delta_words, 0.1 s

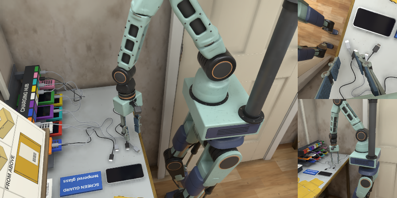R -41 851 739, 9 99 -10, -71 0 -71, 47. Base. Camera 929, 2 67 74, 100 -3 0

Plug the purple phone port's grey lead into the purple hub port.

R right 7 down 20 near 14 tipaway 1 tipleft 1 close 22
